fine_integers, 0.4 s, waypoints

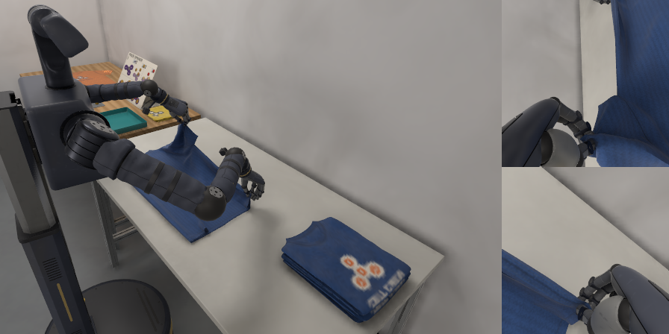R 597 -174 67, -12 -1 -99, 99 5 -12, 0, tips 18 46 121, 23 59 126, 4 55 124, -12 53 122, -28 54 109. L 538 308 202, 39 32 -87, -63 77 0, 0, tips 17 -44 122, 22 -57 125, 8 -53 123, -10 -43 56, -22 -42 51. Base. Camera -37 -1074 876, 49 70 -52, 83 -55 5
59656,-17389,6708,-21046,-22197,1318,0,1800,4648,12084,2326,5938,12566,411,5523,12392,-1232,5259,12189,-2778,5444,10938,53838,30776,20232,-8874,24841,2381,0,1738,-4418,12215,2231,-5734,12544,788,-5277,12333,-994,-4324,5608,-2194,-4199,5127,0,0,0

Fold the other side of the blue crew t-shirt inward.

62785,-17536,6525,-19954,-22700,1892,0,1907,6752,10952,2012,3968,11750,401,4972,12128,-1233,5253,12190,-2772,5440,10939,56892,31213,20784,-9035,25276,2159,0,1914,-6988,10848,1993,-3988,11795,534,-4119,11713,-1022,-4271,5564,-2137,-4125,5149,7,1,-4
